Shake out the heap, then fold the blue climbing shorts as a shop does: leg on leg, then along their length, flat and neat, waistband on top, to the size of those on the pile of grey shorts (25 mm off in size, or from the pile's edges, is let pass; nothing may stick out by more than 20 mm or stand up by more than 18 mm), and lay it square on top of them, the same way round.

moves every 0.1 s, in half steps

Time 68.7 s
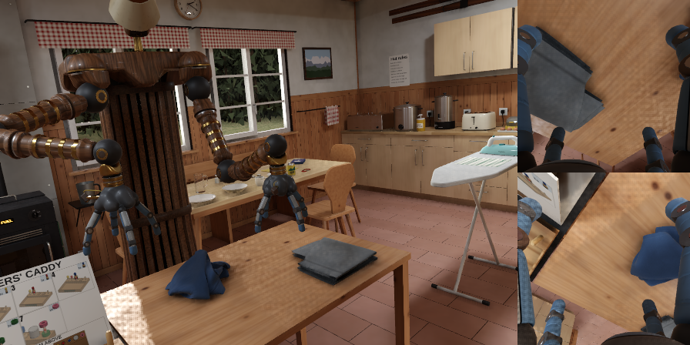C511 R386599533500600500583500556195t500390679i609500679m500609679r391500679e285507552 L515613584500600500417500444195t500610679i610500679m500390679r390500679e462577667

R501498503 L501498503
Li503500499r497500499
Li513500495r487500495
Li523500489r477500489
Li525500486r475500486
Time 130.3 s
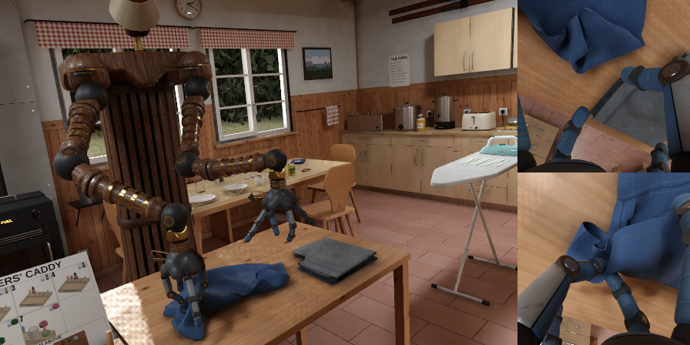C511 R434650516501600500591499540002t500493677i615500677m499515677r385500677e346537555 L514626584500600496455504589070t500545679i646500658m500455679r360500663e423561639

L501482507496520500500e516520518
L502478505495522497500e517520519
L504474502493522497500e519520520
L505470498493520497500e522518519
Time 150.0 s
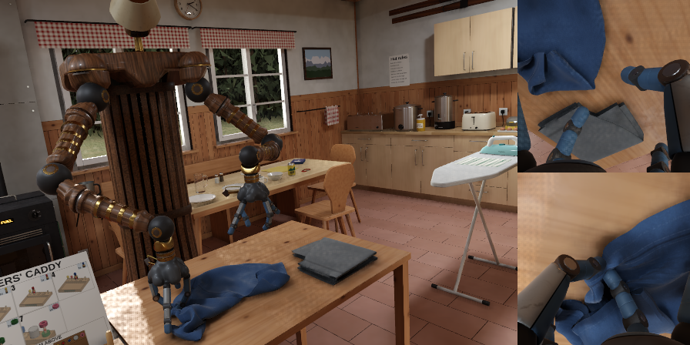C511 R416664537500600500600500510001t500491678i635500665m499512677r364500665e325549562 L489625613500600500425500566070t500545679i646500658m500455679r360500663e515557715

Ri492500505r508500505
R497504501i492500505r508500505
Ri493500504r508500505
Ri493500504r508500505
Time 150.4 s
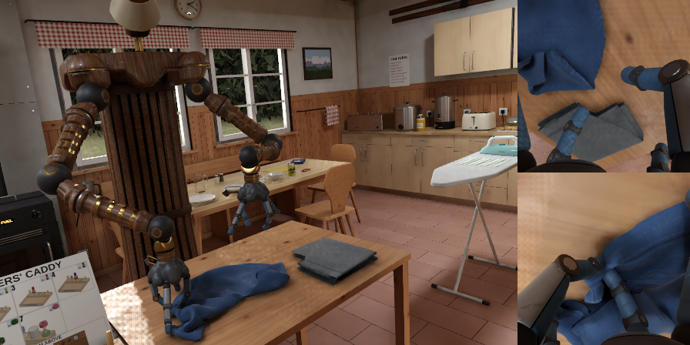C511 R416665537500600500600500510001t500491678i626500671m499511677r373500672e325549562 L489625613500600500425500566070t500545679i646500658m500455679r360500663e515557715

Ri493500504r509500505
hold
Ri495500503r505500502
Ri495500503r504500502
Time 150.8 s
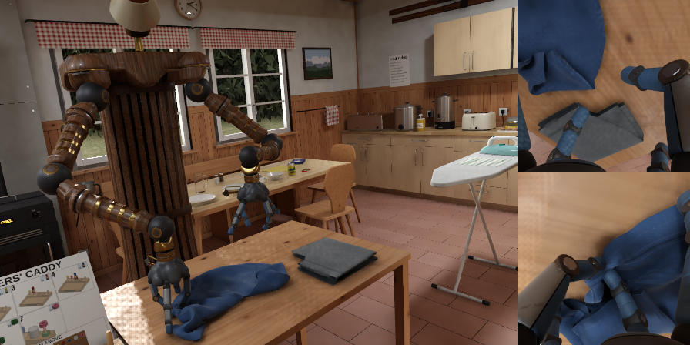C511 R416665537500600500600500510001t500491678i620500675m499511677r381500676e325549562 L489625613500600500425500566070t500545679i646500658m500455679r360500663e515557715

Ri495500503r504500501
R497502501r503500501
hold
R497504501
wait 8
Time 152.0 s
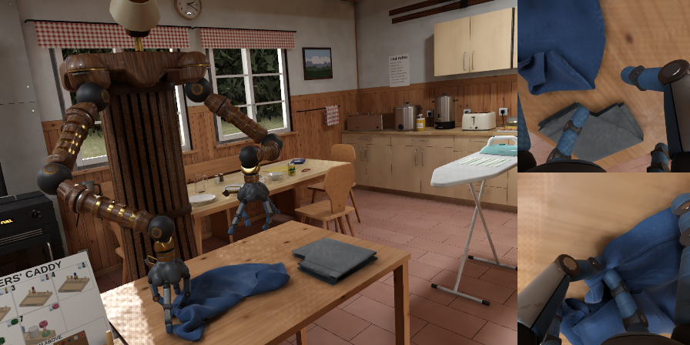C511 R416665537500600500600500510001t500491678i616500677m499511677r384500677e325549562 L489625613500600500425500566070t500545679i646500658m500455679r360500663e515557715

R499488502 L499496502497500501500t500506500m500495500
R499472502 L503492504496500505500t500510500m500490500
R501452503 L505486504492500507500
R505436504 L506482505489500508500
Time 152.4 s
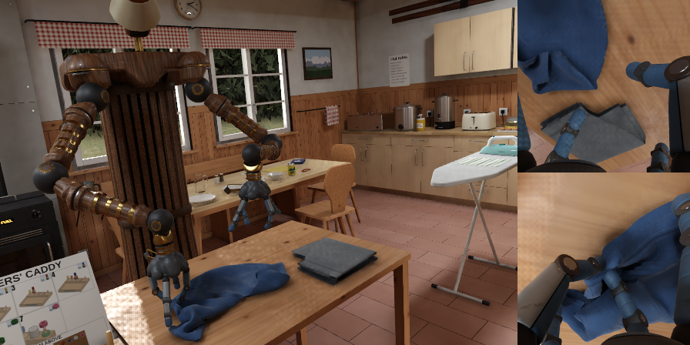C511 R416657537500600500600500510001t500491678i616500677m499511677r384500677e323547561 L490623613496600495425500566088t500554679i646500658m500446679r360500663e514558718

R506430507e496470480 L506482507489500508500
R506430507 L506484505489500508500
R508432506500502500500 L509484504491500509500
R508434506 L507484503491500509500
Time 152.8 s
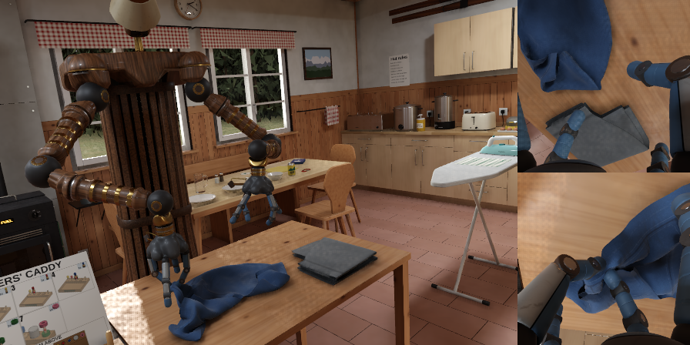C511 R418642538500600499600500509001t500491678i616500677m499511677r384500677e320541557 L492619614489599488425500566090t500555679i646500658m500445679r360500663e513558725

R509434509500502500500 L506484505489500508500
R511432510499504497500e499474484 L506484505489500508500
R512432512499504497500e501472483 L508484506489500508500
R514434513498504499500 L506484505489500508500
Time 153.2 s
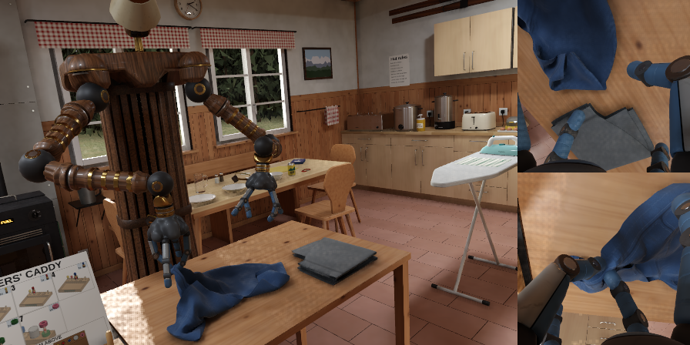C511 R421627540502600498600499506001t500491678i616500677m499511677r384500677e318536554 L494616614483597480425500566090t500555679i646500658m500445679r360500663e512560732

R516434512498504499500 L506484505489500508500
R516434514498504499500 L506484505491500509500
R516434514 L506484505491500509500
R516436514498502499500e513472486 L506484505489500508500
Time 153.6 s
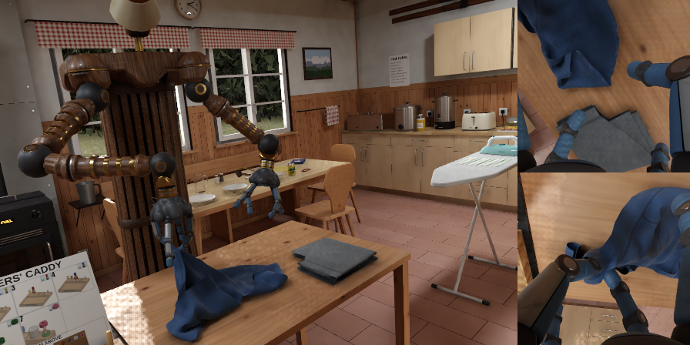C511 R425613543502600496600498504001t500491678i616500677m499511677r384500677e319531551 L495612615477593473425500566090t500555679i646500658m500445679r360500663e510561737

R514434513498504499500e513472486 L506484505489500508500
R514434513498504499500e513474486 L506484505489500508500
R514434513499504497500e515476487 L506486505489500508500
R512432512499504497500e517474488 L505484504491500509500
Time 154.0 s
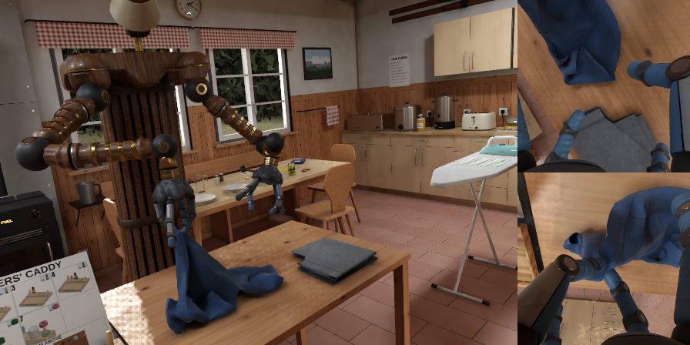C511 R428599545504600495600496501001t500491678i616500677m499511677r384500677e321525549 L497609616471589466425501566090t500555679i646500658m500445679r360500663e507562742

R511432510498504499500e512472488 L505484504490500511500
R508434511498502499500e517470488 L506484505489500510500
R507434508498502499500 L506484505489500508500
R506434507499504497500 L506484505489500508500
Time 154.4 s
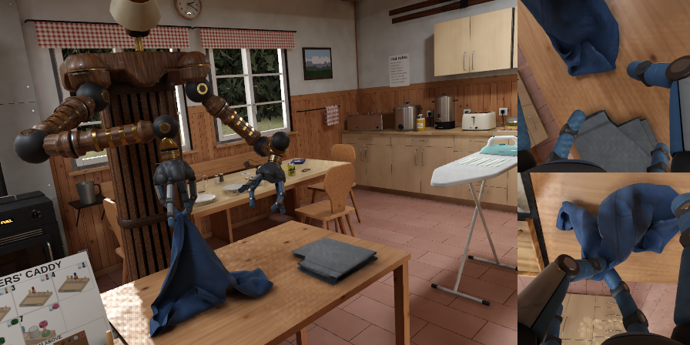C511 R431584547505600493600495498001t500491678i616500677m499511677r384500677e323519546 L498605616464584459425500566090t500555679i646500658m500445679r360500663e504563746

R505432504497504496500 L506484505489500508500
R503432504497504496500 L505484504491500509500e496502509
R504432506500504496500 L505486504491500509500e497502507
R504432506500504496500 L506486505489500508500
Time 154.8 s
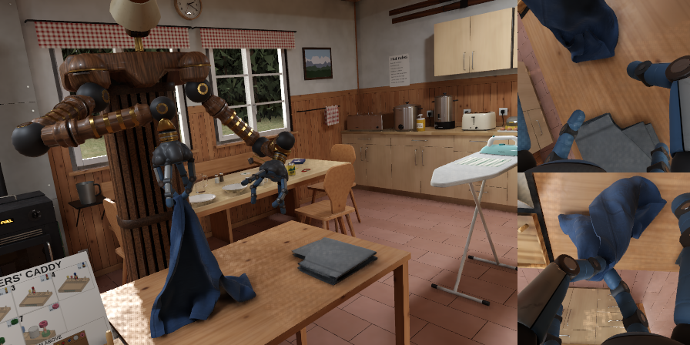C511 R432569548508599492600492495001t500491678i616500677m499511677r384500677e324514544 L500602617459578453425500566090t500555679i646500658m500445679r360500663e502564749

R505432504500504496500e507464490 L505484504489500508500
R503432504498504495500 L505484504489500508500
R501430503497504496500 L505484503489500508500
R501432503499504497500 L506484505491500509500
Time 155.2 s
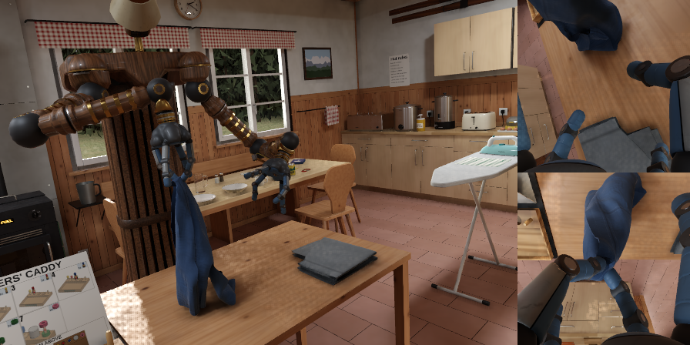C511 R434554549510599490599489492001t500491678i616500677m499511677r384500677e324506542 L501599617454571447425500566090t500555679i646500658m500445679r360500663e499566751

R503432504500504496500 L506486505491500509500
R504432502498504495500e503464493 L505486504489500508500
R502430501498504495500e502430490 L505484504489500508500
R501430503500504496500e500426491 L506484505489500508500
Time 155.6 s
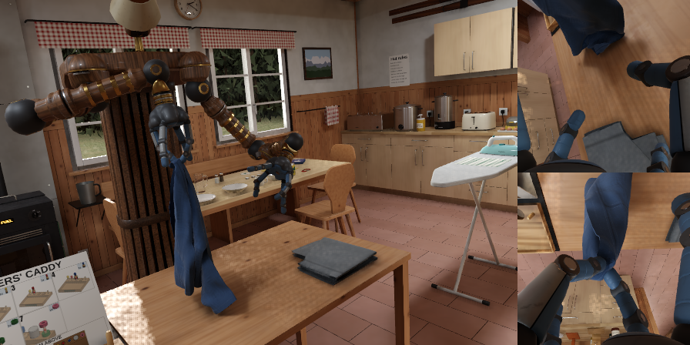C511 R435540548513598488598485489001t500491678i616500677m499512677r384500677e325496541 L503595617449564442425500566090t500555679i646500658m500445679r360500663e496568752

R501430503500504496500e503446495 L505484504491500509500
R502430501498504495500e508462497 L503484504491500509500
R502430501498504495500e505464498 L505484503489500508500
R500430500500504496500e505458498 L507484503489500508500
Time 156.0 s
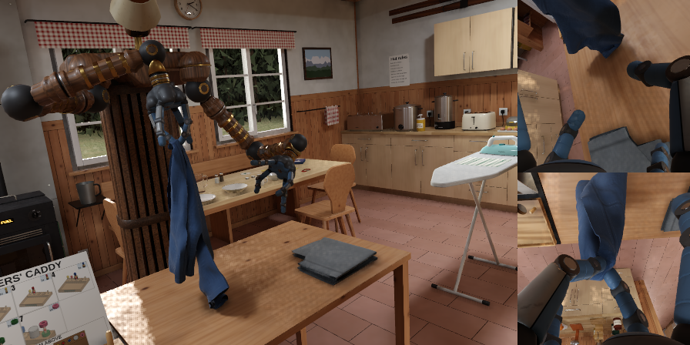C511 R436524549517598487597482486001t500491678i616500677m499512677r384500677e325485540 L505592618445555437425500566090t500555679i646500658m500445679r360500663e493570752

R500430500500504496500t500530477e497432501 L505486504489500508500
R499430502498504495500e496432503 L504486506489500508500
R497428501497504496500e503446504 L505484504489500508500
R498434499500504496500e507464503 L505484504491500509500
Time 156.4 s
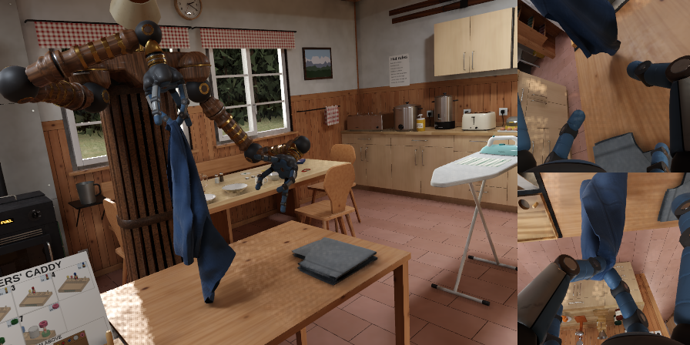C511 R436509548519597485596479484001t500491678i616500677m499512677r384500677e324472540 L506588618442547433425500566090t500555679i646500658m500445679r360500663e491572752

R501446498500504496500e505474503 L503488504492500507500
R498460499499502497500e504482502 L501492503495500506500
R497478501e502488501
Re504498500
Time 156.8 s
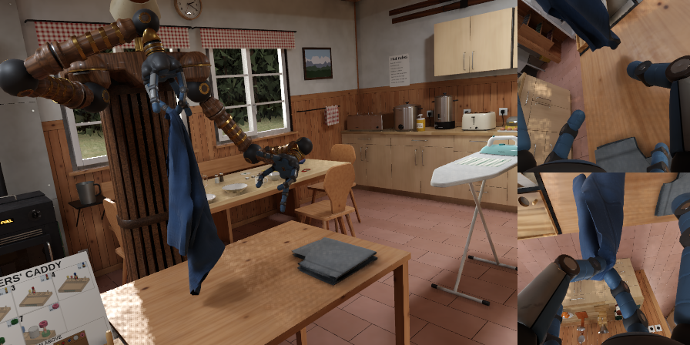C511 R437503548520597485596477482001t500491678i616500677m499512678r384500677e325467541 L507587619440542432425499566090t500555679i646500658m500445679r360500663e489572752

L497498501
hold
hold
hold
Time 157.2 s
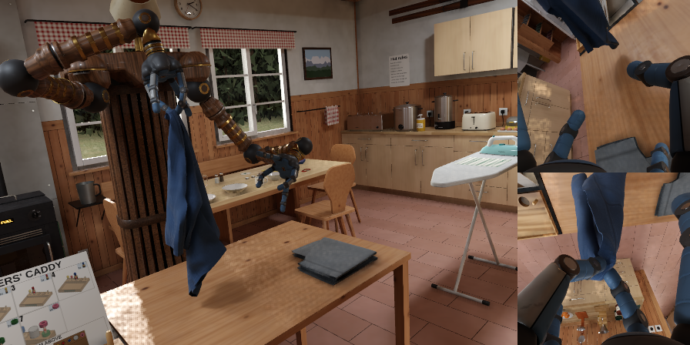C511 R437503548520597485596477482001t500491678i616500677m499512678r384500677e325467541 L507587619440542432425499566090t500555679i646500658m500445679r360500663e490572752

hold
R495498502
hold
hold
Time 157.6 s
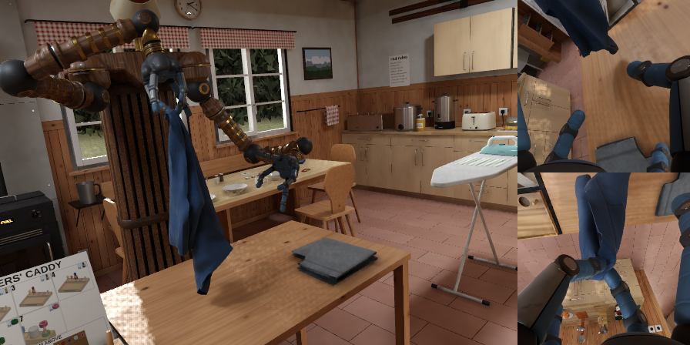C511 R437503548520597485596477482001t500491678i616500677m499512678r384500677e325467541 L507587619440542432425499566090t500555679i646500658m500445679r360500663e490572752

hold
hold
hold
hold
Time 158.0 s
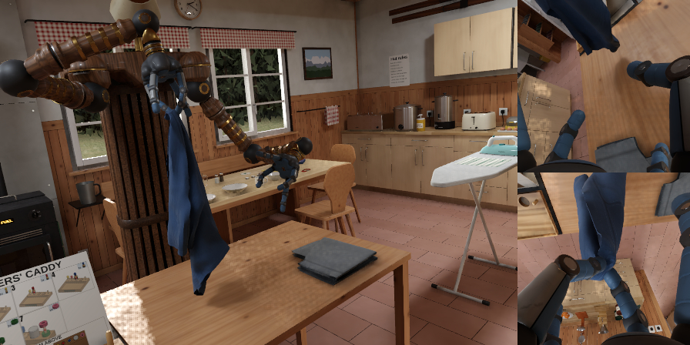C511 R437503548520597485596477482001t500491678i616500677m499512678r384500677e325467541 L507587619440542432425499566090t500555679i646500658m500445679r360500663e490572752

hold
hold
hold
hold
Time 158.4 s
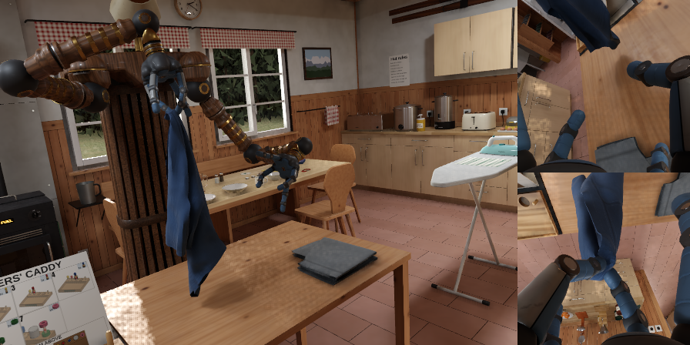C511 R437503548520597485596477482001t500491678i616500677m499512678r384500677e325467541 L507587619440542432425499566090t500555679i646500658m500445679r360500663e490572752

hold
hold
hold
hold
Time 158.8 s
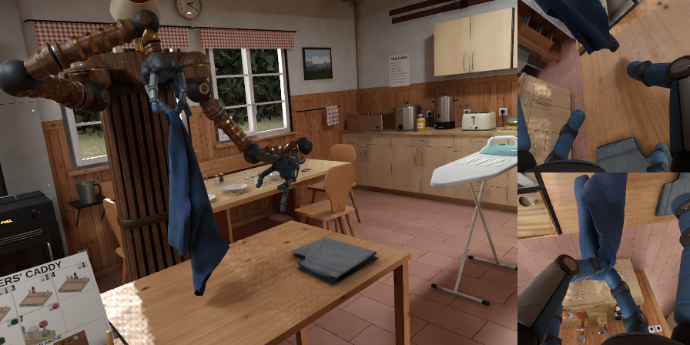C511 R437503548520597485596477482001t500491678i616500677m499512678r384500677e325467541 L507587619440542432425499566090t500555679i646500658m500445679r360500663e490572752

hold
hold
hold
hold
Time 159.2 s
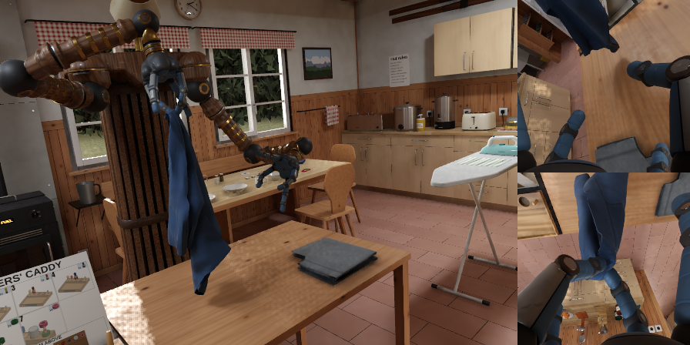C511 R437503548520597485596477482001t500491678i616500677m499512678r384500677e325467541 L507587619440542432425499566090t500555679i646500658m500445679r360500663e490572752

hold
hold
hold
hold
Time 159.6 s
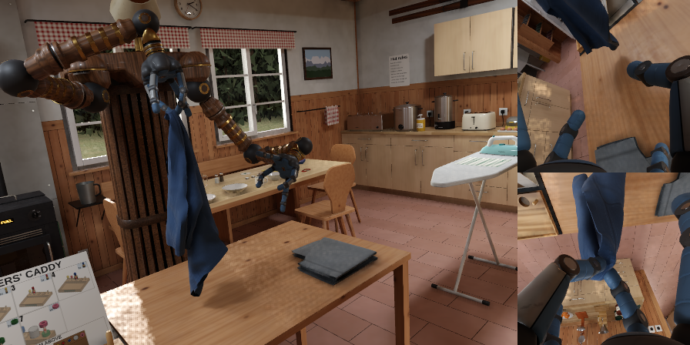C511 R437503548520597485596477482001t500491678i616500677m499512678r384500677e325467541 L507587619440542432425499566090t500555679i646500658m500445679r360500663e490572752

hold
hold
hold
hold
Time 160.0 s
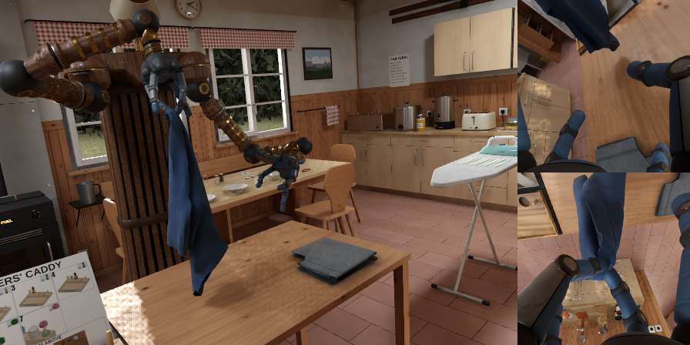C511 R437503548520597485596477482001t500491678i616500677m499512678r384500677e325467541 L507587619440542432425499566090t500555679i646500658m500445679r360500663e490572752

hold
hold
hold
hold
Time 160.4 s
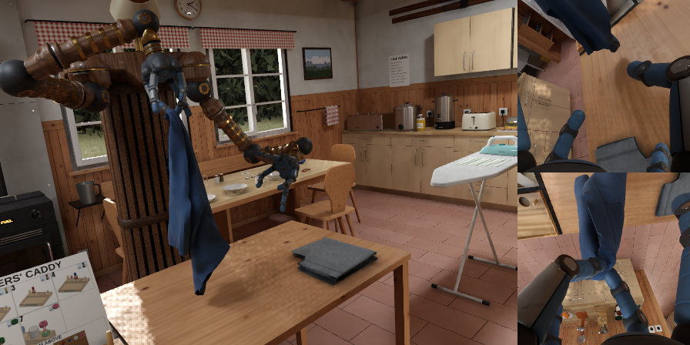C511 R437503548520597485596477482001t500491678i616500677m499512678r384500677e325467541 L507587619440542432425499566090t500555679i646500658m500445679r360500663e490572752

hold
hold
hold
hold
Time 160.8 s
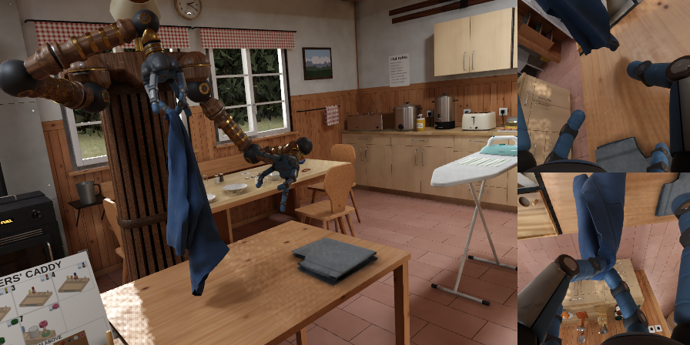C511 R437503548520597485596477482001t500491678i616500677m499512678r384500677e325467541 L507587619440542432425499566090t500555679i646500658m500445679r360500663e490572752

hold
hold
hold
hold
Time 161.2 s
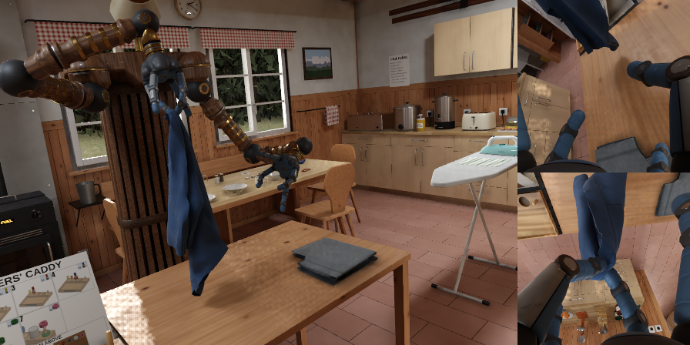C511 R437503548520597485596477482001t500491678i616500677m499512678r384500677e325467541 L507587619440542432425499566090t500555679i646500658m500445679r360500663e490572752

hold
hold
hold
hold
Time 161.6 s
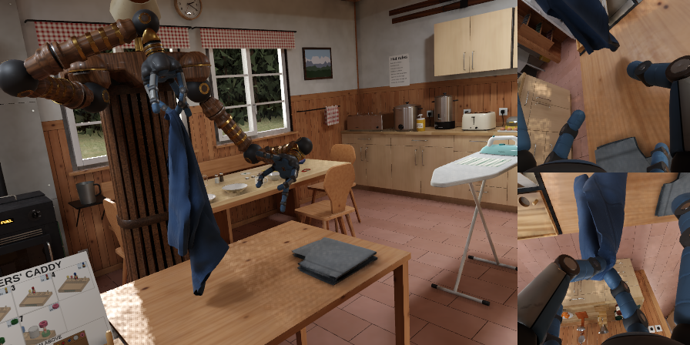C511 R437503548520597485596477482001t500491678i616500677m499512678r384500677e325467541 L507587619440542432425499566090t500555679i646500658m500445679r360500663e490572752

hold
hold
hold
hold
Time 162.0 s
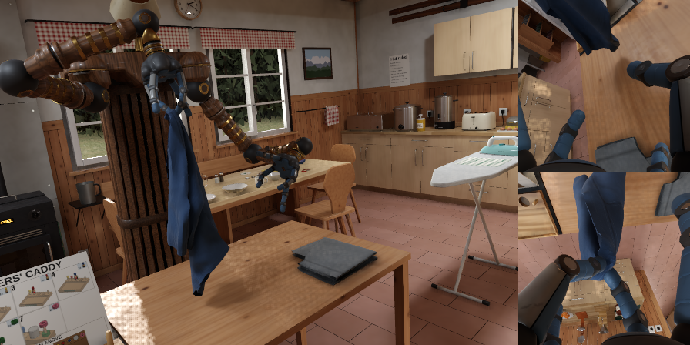C511 R437503548520597485596477482001t500491678i616500677m499512678r384500677e325467541 L507587619440542432425499566090t500555679i646500658m500445679r360500663e490572752

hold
Lt500499500
R496496503501506498500 L491498500498498499500t500495500m500506500
R499496502502512496500 L484498497498496499500m500510500
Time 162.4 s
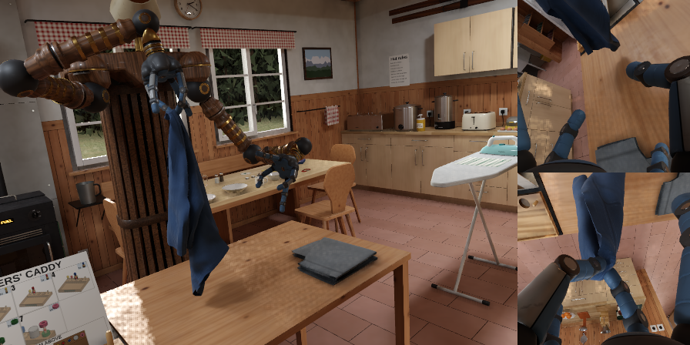C511 R437503548521597485595477479001t500491678i616500677m500512678r384500677e325467541 L506587618441542431424500565085t500552679i646500658m500447679r360500663e489573752

R499496502502516496500 L476498495500492500500t500495500m500505500
R501496503504522497500 L469496494500490500500t500495500m500505500
R501496503506524496500 L469496494498490499500t500496499m500504499
R502496501504524495500 L468498494498490499500t500487496i497500502m500519494r497500497
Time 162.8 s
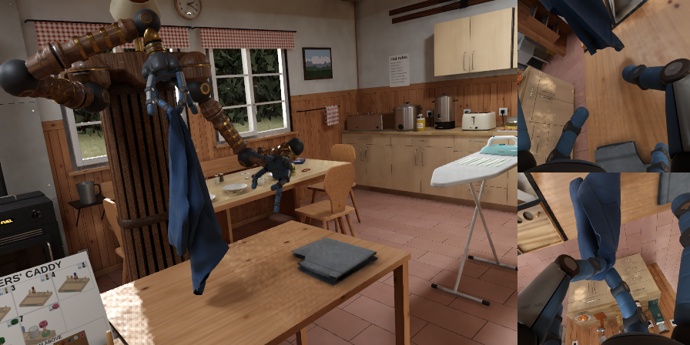C511 R438503548520597485590475463001t500491678i616500677m500512678r384500677e326467541 L500587617446542427420500559072t500546679i646500658m500454678r360500663e481577753

R502498501504524495500 L468498494497490501500t500498499i500500499m500503499r494500495e469514505
R502496501504522495500 L469498494499492502500t500490497i498500502m500513496r496500497e476508509
R502496501504522495500 L469498494500492500500t500505502i503500498m500492503r492500493e501490527
R501496503504524495500 L468496494498490499500r496500496e533462551
